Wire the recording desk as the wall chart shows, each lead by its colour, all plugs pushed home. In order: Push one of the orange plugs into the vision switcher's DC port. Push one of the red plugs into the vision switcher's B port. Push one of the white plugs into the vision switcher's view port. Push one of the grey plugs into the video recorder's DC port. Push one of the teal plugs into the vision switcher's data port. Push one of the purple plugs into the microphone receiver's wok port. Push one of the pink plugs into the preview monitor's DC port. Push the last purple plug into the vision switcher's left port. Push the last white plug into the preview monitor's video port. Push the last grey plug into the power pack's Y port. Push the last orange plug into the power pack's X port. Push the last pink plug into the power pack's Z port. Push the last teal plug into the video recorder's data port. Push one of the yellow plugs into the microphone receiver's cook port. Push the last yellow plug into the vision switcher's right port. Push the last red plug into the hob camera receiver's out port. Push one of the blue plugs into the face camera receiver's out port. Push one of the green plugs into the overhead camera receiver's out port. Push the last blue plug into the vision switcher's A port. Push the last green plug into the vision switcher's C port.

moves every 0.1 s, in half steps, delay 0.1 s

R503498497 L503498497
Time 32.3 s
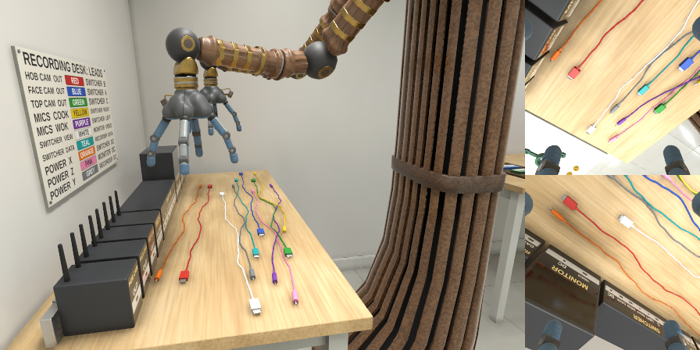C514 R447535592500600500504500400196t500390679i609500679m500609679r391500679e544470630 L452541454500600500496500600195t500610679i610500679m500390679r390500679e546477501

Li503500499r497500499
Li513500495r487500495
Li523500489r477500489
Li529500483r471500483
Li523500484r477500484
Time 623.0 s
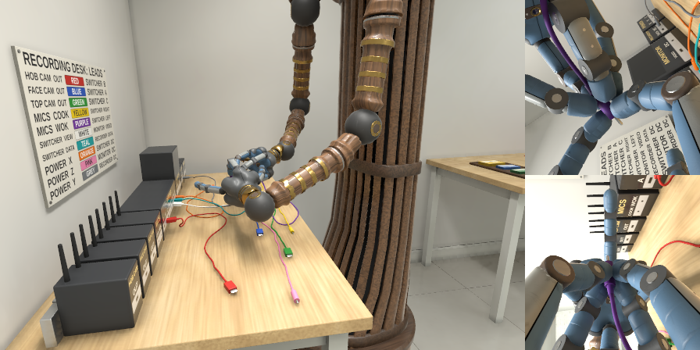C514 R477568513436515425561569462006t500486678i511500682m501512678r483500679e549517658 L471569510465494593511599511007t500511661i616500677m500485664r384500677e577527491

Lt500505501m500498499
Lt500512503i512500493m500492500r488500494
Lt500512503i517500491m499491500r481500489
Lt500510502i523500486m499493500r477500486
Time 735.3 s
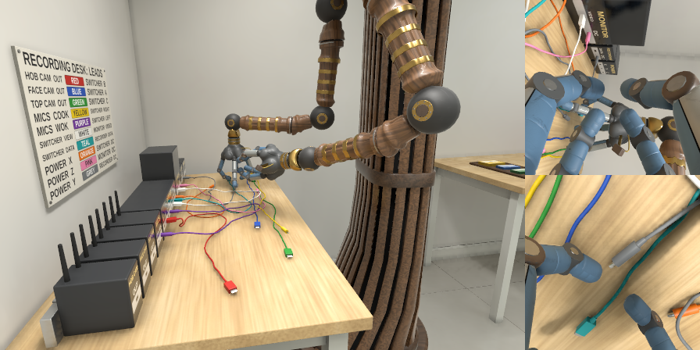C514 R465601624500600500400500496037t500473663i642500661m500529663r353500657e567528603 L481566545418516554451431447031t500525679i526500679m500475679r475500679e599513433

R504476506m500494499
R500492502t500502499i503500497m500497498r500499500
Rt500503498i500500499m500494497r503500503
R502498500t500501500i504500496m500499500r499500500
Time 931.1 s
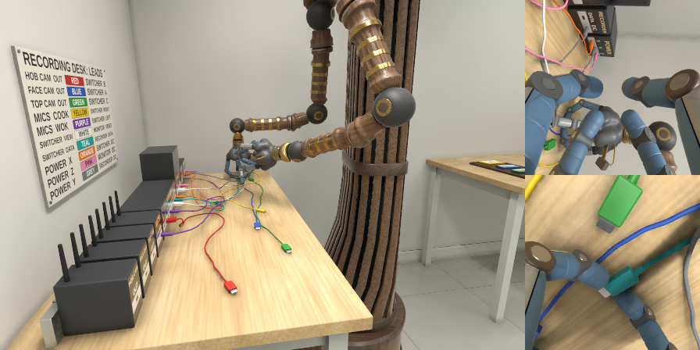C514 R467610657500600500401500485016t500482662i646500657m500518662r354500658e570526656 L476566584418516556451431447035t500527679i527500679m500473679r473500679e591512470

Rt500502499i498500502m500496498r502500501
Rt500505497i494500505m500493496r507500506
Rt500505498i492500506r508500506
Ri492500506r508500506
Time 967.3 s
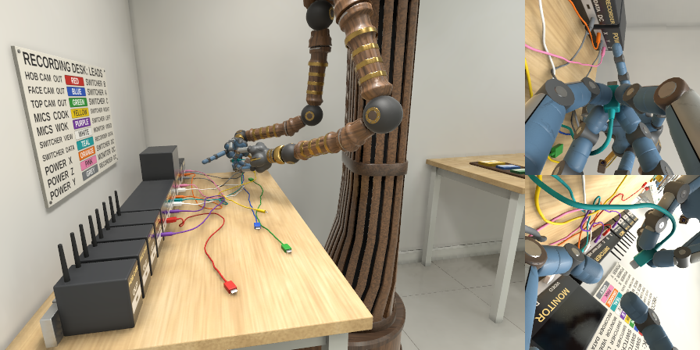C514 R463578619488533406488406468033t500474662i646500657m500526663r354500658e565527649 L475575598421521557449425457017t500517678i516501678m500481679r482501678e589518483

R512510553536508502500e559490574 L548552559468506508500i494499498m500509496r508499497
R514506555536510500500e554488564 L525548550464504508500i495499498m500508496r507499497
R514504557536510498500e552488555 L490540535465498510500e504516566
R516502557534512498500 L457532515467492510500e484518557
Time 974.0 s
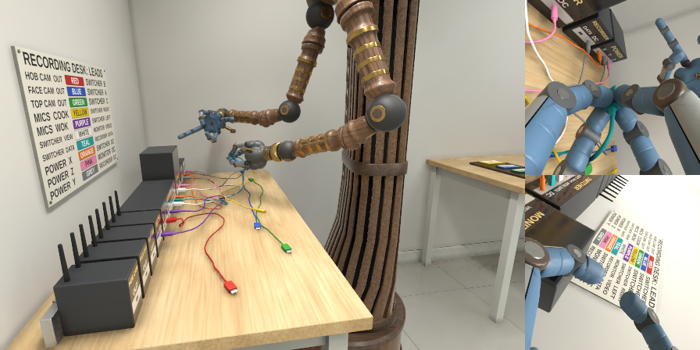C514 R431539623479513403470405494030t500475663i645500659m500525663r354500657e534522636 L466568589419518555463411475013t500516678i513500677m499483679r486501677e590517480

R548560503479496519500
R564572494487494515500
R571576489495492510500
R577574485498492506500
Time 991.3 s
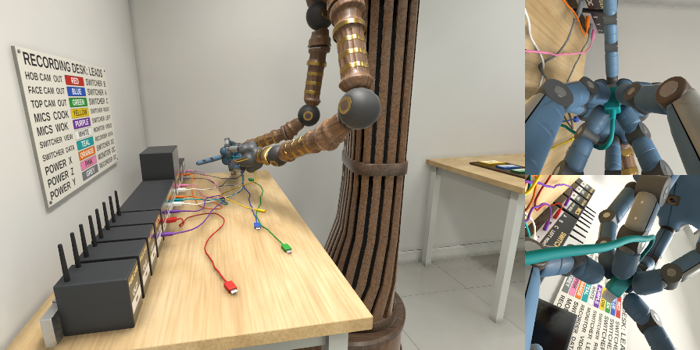C514 R461569592492495400486401506035t500475663i645500659m500529663r357500661e558527641 L466568590432515572440433457016t500518678i517500679m500482678r483501678e565512461

R494490565506502506500
R483476573513504509500 L500498502496500504500
R469458574523508514500 L498496502493498511500
R463446571529512518500 L496494504485494519500
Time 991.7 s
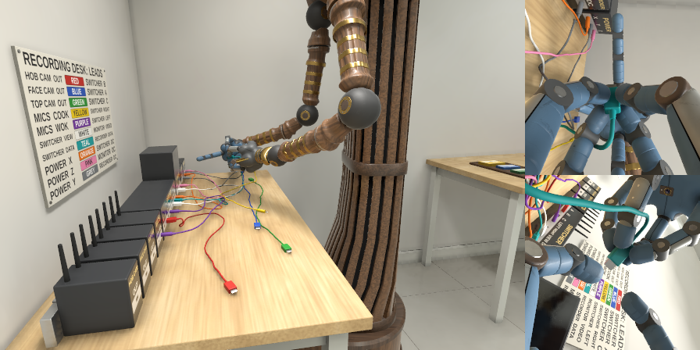C514 R459567605490500401489401501033t500474663i647500657m500527663r354500657e556527641 L466568590432515572440432458016t500518678i517500679m500482678r483501678e565512461

R465444571531514516500 L492492505480492525500
R473444568531514514500 L490492507478490528500
R480446563533514512500 L486494507476490526500
R486452557533514508500 L482494507474488524500
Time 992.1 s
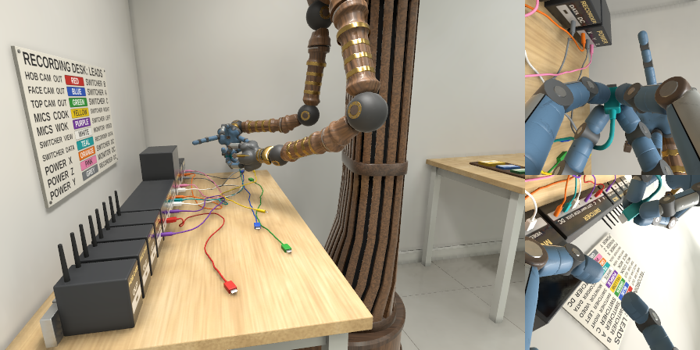C514 R450556620479521405500402478033t500474663i647500657m500527663r354500657e558527643 L464567591426512566455418465016t500518678i517500679m500482678r483501678e573515469

R493460549532514504500 L478494505474486524500
R503472538534514498500 L476498506473484522500
R510484529534514494500 L472498508473484520500
R516496523531514490500 L466498508473482518500e513518567
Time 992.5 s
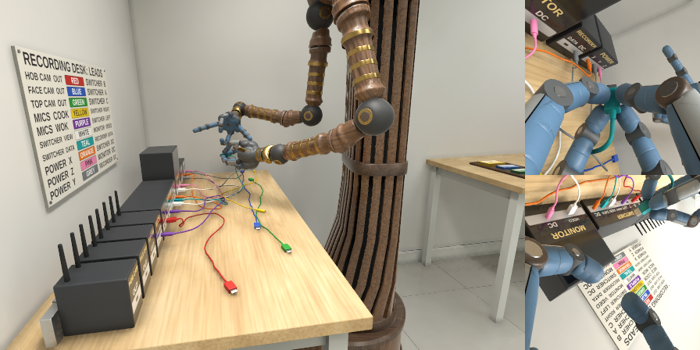C514 R448549632469545416498412453033t500474663i647500657m500527663r354500657e563528644 L459566592418511556474406480016t500518678i517500679m500483678r483501678e583520483

R521508519531516488500 L462502509473480516500e496516562
R525518520531518488500 L459506511473480514500e495516571
R530526524531518488500 L455508513473478512500e489516577
R534530530529518488500 L455510515473476510500
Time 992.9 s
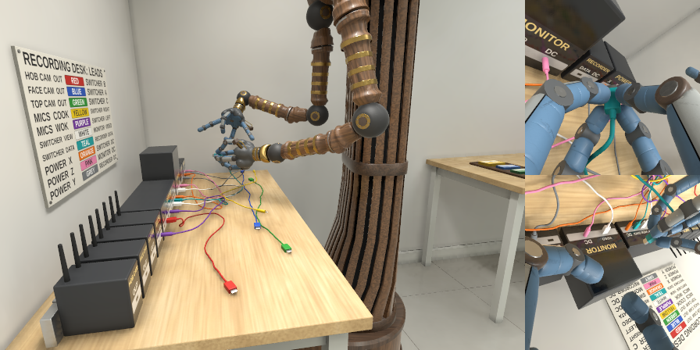C514 R452551638465566434484426435033t500474663i647500657m500527663r354500657e571528646 L450566594410510542488401497016t500518678i517500679m499483678r483501678e584523497

R537532538529520490500e551496521 L453512519472474506500
R537530544532520492500e556494522 L451516523472474502500
R540526551532520494500 L452520527470474498500
R540522559532520496500 L454524533470476494500
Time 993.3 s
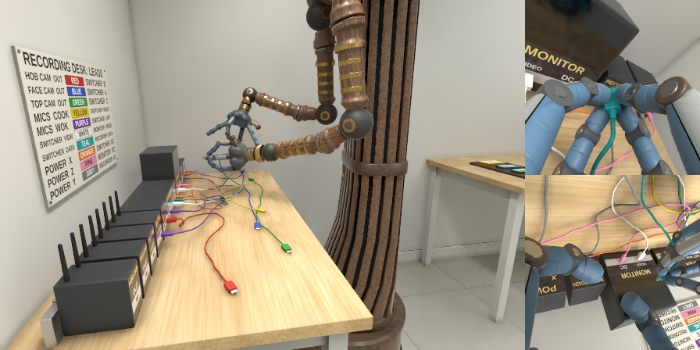C514 R459559647463582456468444423033t500474663i647500657m500527663r354500657e583527649 L439569598403511523493402517016t500518678i517500678m499483678r483501678e576527512

R542518563532520498500 L457528539471478490500
R545510567534518500500 L461532545471482486500i493500496
R547504571534518502500 L465534552469484482500
R542498563530516502500 L470536556469488480500
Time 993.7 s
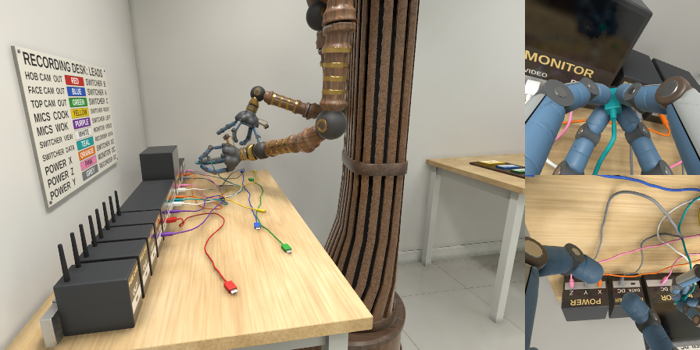C514 R468563662460590483456465418033t500474663i647500657m500527663r354500657e596524653 L428576605402519503483408536016t500518678i516500678m499483678r484501678e558528525

R531496548522512503500 L472536556468492478500
R518496527514506501500 L476536554468498478500
R509498507 L475534550470502478500
R504496498 L472534538477502480500
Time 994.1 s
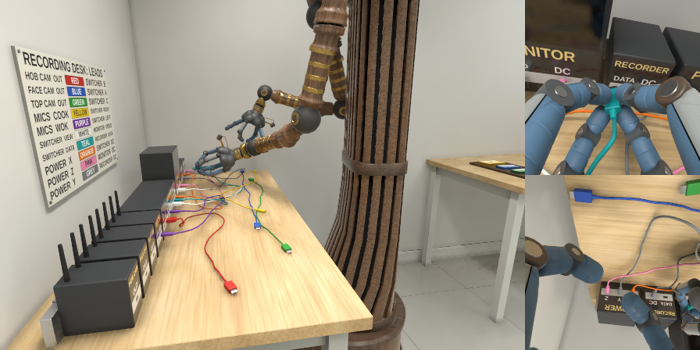C514 R475563674458591502449478417033t500474663i647500657m500527663r354500657e605521655 L422585617405531491469423556016t500518678i516501678m499483678r484500678e538523541

L465534520485502485500
R502498498 L466532506491502493500
L476524500
L486512497
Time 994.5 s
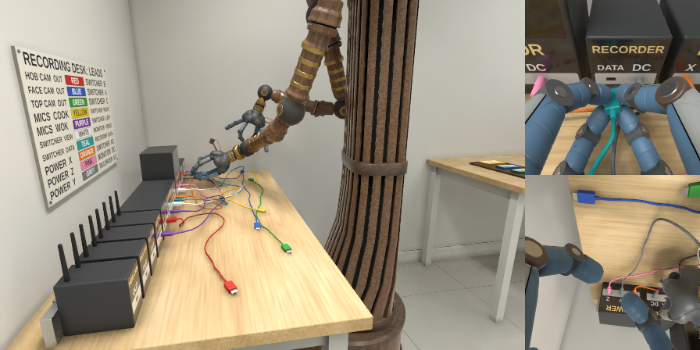C514 R475563674458591503449479417033t500474663i647500657m500527663r354500657e605521655 L414594623409538487463435567016t500518678i516501678m499483678r484500678e526515555

L496504496502500498500
hold
hold
hold
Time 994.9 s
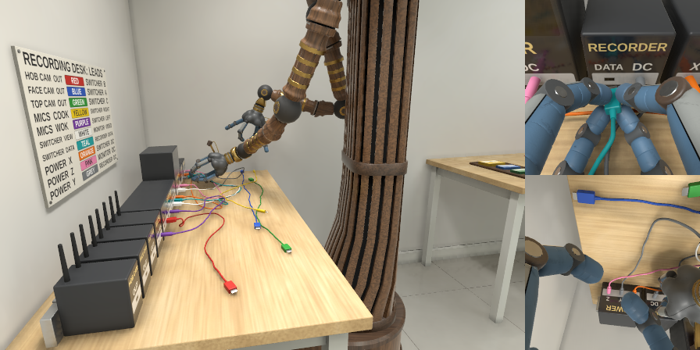C514 R475563674458591503449479417033t500474663i647500657m500527663r354500657e605521655 L413595623409539487463435566016t500518678i516501678m499483678r484500678e525515555

hold
hold
L500498494
hold
hold
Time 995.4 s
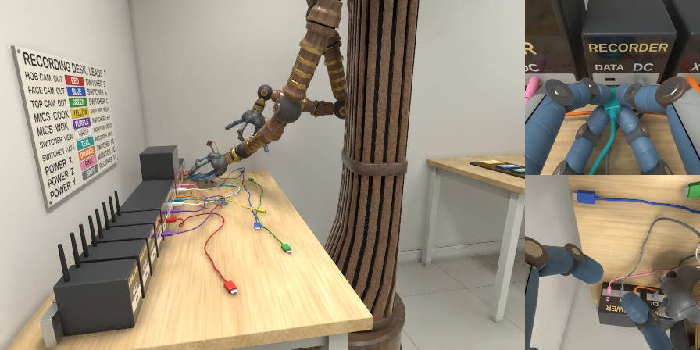C514 R475563674458591503449479417033t500474663i647500657m500527663r354500657e605521655 L412595622409539487463435566016t500518678i516501678m498483678r484500678e525515555

hold
hold
L496498496488504499500t500495498m502507497r506500497
L487500493478508497500i495499497m502506497r505500497
L483502493474508498500t500496498i496499498m502505498r504500498
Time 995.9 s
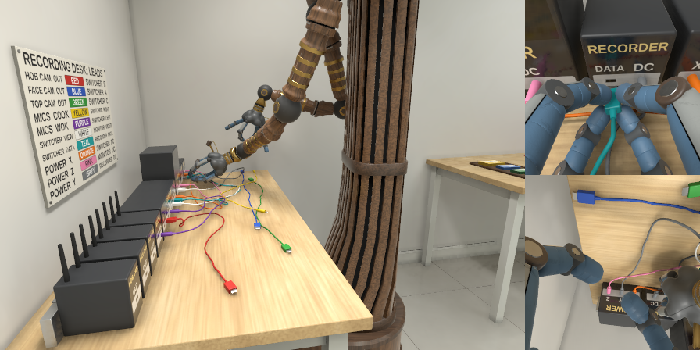C514 R475563674458591503449479417033t500474663i647500657m500527663r354500657e605521655 L412595622409539487464440571016t500518678i516501678m499483678r484500678e525515555

L485502493476508500500t500496498
L492500495486506499500t500497499i497499499m501504499r503500499
hold
Li497499499
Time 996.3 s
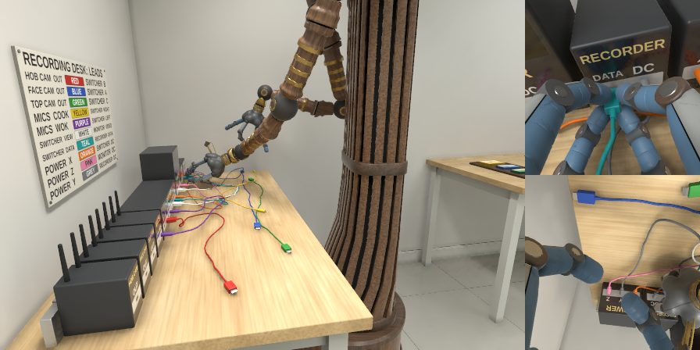C514 R475563674458591503449479417033t500474663i647500657m500527663r354500657e605521655 L409596621409538486467450580017t500519679i516501678m498482679r483500678e522513558

Lm502504498
L500498498498500500500
L498500498492498501500t500496498
L498504498488498501500
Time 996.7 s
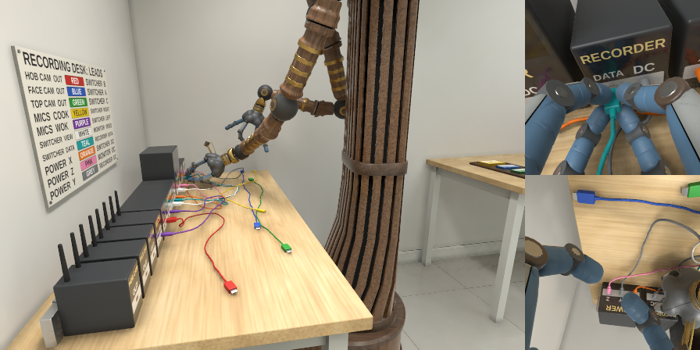C514 R475563674458591503449479417033t500474663i647500657m500527663r354500657e605521655 L409596621409538485467452581017t500519679i516501678m498482679r483501678e521512559

L496506496
L496506494
L496502494
L496500494500500498500
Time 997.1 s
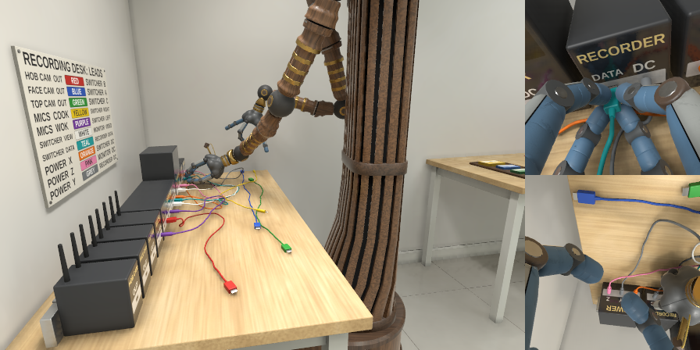C514 R475563674458591503449478417033t500474663i647500657m500527663r354500657e605521655 L408597621409537483466455583015t500518679i515500678m499483679r485502677e519510563

L496502496499500492500m501504498
L498504496501500488500
L498502496503500486500
L498502496503500486500
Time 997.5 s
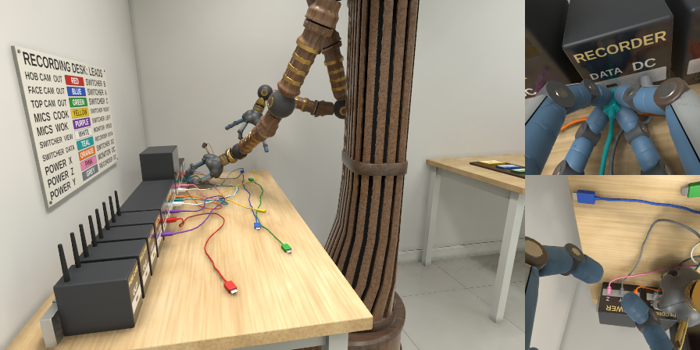C514 R475563674458591503449479417033t500474663i647500657m500527663r354500657e605521655 L407598621412544484463457582014t500517678i515500678m499483678r486502677e519511560

L498502494501500490500
hold
hold
hold
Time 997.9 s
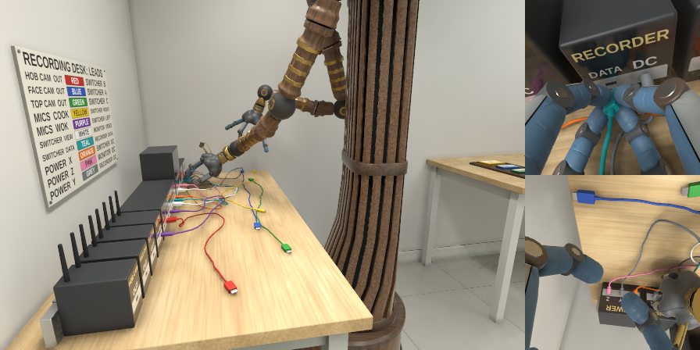C514 R475563674458591503449479417033t500474663i647500657m500527663r354500657e605521655 L407599621414549484461458582014t500517678i515500678m499483678r486502677e520512558

hold
hold
L508498497t500497499i496500498m501505498r502498499
L516496499t500495498i494500497m501508496r505498498
L520494501r505498497
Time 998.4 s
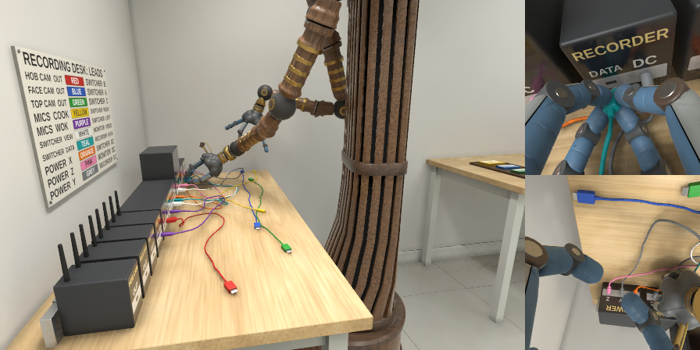C514 R475563674458591503449479417033t500474663i647500657m500527663r354500657e605521655 L408599621414549484461458582014t500517678i514500678m499483678r487502677e520512558

R500498494 L522488501i493500496m501508496
R485500479492496501500t500502499i497500502m500497498r502500502 L530478502t500495497r505498497
R465500460484490501500t500501500i499500500m500498500r500500501 L536470502
R448500443476486502500t500502499i499500501m500497499r501500501 L528470494506502504500
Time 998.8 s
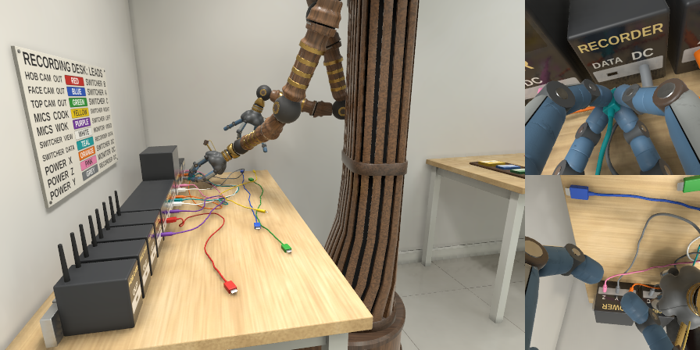C514 R472563671458591498450475417031t500475662i645500659m500525662r354500658e603521655 L414596621414549484461458582013t500516678i514500677m499484678r487501676e524515555

R439496430468484502500t500503498i496500504m500495497r505500504 L513474483517506509500
R439490426466484502500t500500501i501500499m500500501r500500499 L500480472525510512500
R445486426466484502500t500499501r495500496 L494482464529512514500
R449484431466484500500i503500497r493500494 L497480460531514516500
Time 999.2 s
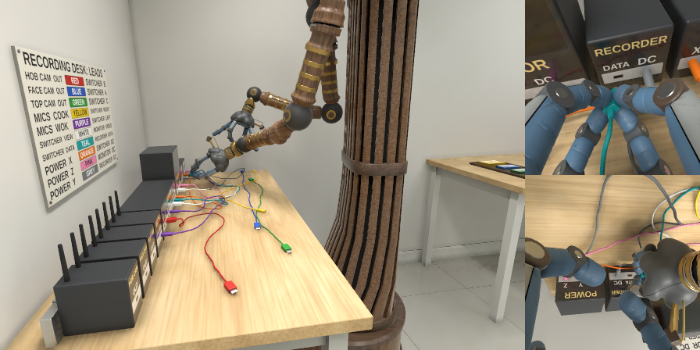C514 R459562656458587472461455420027t500476662i643500660m500523662r360500663e589526651 L415591618411545495468446578013t500516678i514500677m499484678r487501676e533521544

R454482439466484500500r497500497 L509476461531514516500
R458480447464486500500r497500497 L526472464531514514500
R461480455464488500500 L540468467533512512500
R467480462464488498500 L556470468535510510500
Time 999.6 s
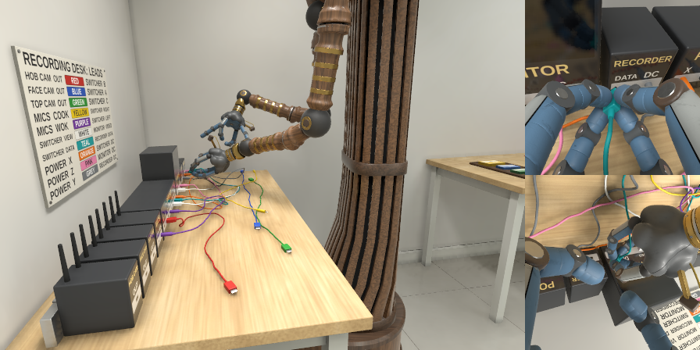C514 R449558642463576446469435430030t500475663i646500657m500524663r355500659e573528646 L418585611408536513480427565013t500516678i514500677m499484678r487501676e548526530

R474482468464488498500 L570476469534508506500
R478486477466488498500 L582484470536506502500
R485490485466486496500 L590492468536504498500
R491496491466486496500 L592498466536502496500e585490452
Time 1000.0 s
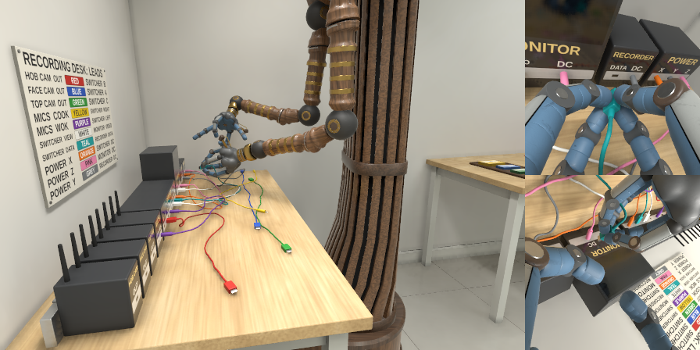C514 R443554635471556422474417450030t500475663i646500657m500524663r354500657e555527642 L437581605409530528484411542013t500516678i514500677m499484678r487501676e573527517

R500502494466486496500 L586498464536500494500
R509510491466486498500 L574494463536500494500
R517518489466486500500 L564488462536500494500
R529530482466486502500 L556482462536502496500
